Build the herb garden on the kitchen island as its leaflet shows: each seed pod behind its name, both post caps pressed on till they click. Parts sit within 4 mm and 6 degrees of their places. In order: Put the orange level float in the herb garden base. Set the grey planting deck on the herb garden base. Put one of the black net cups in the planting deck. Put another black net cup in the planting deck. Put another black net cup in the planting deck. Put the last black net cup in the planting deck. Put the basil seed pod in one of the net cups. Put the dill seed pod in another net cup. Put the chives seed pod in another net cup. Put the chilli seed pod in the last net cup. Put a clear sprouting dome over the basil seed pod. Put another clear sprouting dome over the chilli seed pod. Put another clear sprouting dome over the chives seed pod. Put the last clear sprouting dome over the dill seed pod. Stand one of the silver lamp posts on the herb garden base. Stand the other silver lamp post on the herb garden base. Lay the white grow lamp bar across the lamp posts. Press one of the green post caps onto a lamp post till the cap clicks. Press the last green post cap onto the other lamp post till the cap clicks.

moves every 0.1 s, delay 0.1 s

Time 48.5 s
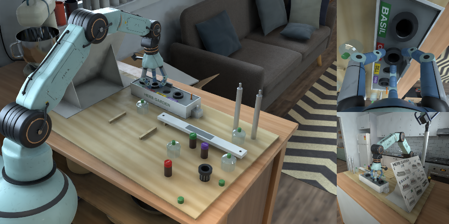C533 R484708618506600497582496557042t500473646i525515646m475515646e434616551

Rt500497500i503501500m497502500
Rt500496500i504502500m496502500
Rt500496500
Ri501501500m499501500
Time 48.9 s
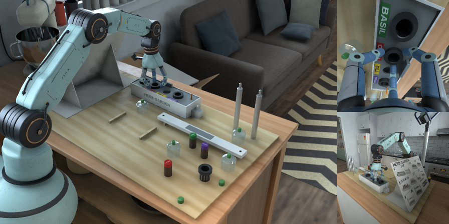C533 R484708618506600498582496557051t500468646i530517646m471517646e434616551

Rt500498500
R501498499t500495500i501501500m498501500
R502489496t500494500i502501500
R504480489t500496500m497501500
R509482472
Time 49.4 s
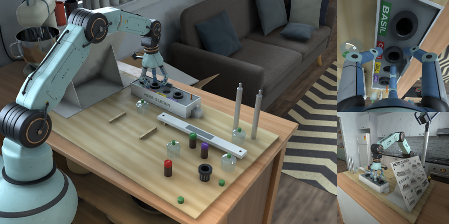C533 R485704616506600498582496557056t500463646i531518646m470518646e433613549

R515488456500500501500t500501500
R518495448
R518500447500500501500
R518501447
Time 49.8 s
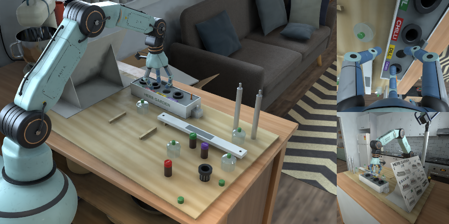C533 R491700597505600498582497557057t500464646i531518646m469518646e434603537

R518501448
R518502448500500501500
R519502448
R519502447
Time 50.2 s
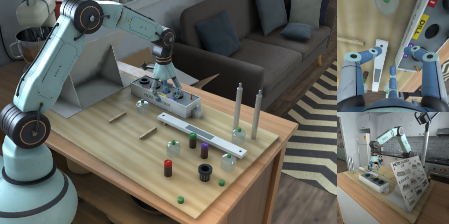C533 R499701574504600499582497557057t500464646i531518646m468518646e436597526

R518502449499500501500
R518501448
R518502448
R519502448
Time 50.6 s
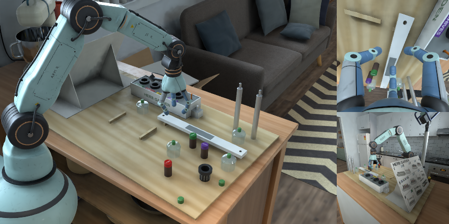C533 R507702552503600499582498557057t500464646i531518646m468518646e438594517

R519502447
R519501447500500501500
R518502447
R518502447
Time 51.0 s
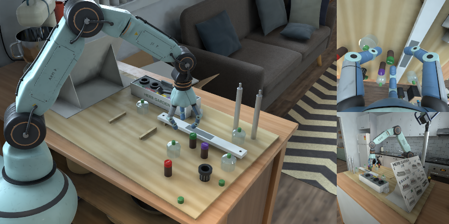C533 R515702529502600500582498557057t500464646i531518646m468518646e442594509

R518502448
R519502448499500501500
R519502447
R518503448
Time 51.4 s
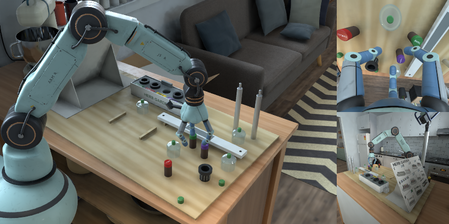C533 R523703506501600500582499557057t500464646i531518646m468518646e448597500

R517505451
R513510463
R508514478500500500500
R504510491
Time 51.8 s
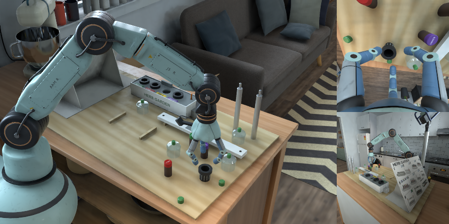C533 R530707486500600501582499557057t500464646i531518646m468518646e454601494

R501504497499500500500
hold
hold
hold
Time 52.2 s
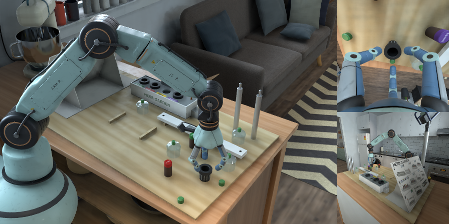C533 R530708486500600500582500557057t500464646i531518646m468518646e455602493

R498505501
R497511501t500504500i496497500m504498500
R498512501
R499509500m504498500
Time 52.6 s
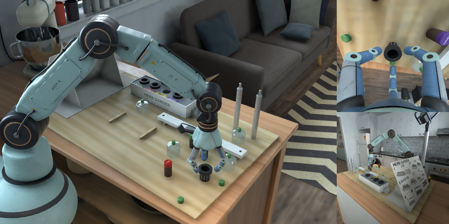C533 R530711486500600500582500557054t500466646i530517646m470518646e456602494

R500505500t500504500i496498500m504497500
Ri496498500m504497500
Rt500504500i496498500
Rt500504500i496498500m504498500
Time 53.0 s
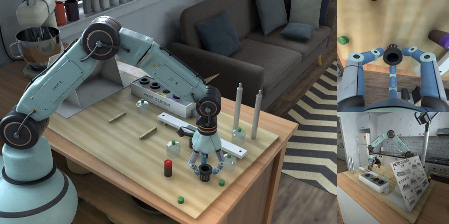C533 R529713486500600500582500557044t500470646i526515646m474515646e456603494

Rt500499500i499500500m501500500
Rt500503499i494497498m506497498
Rt500507497i489493495m511493495
Rt500511496i486492494m514492494
R500498500
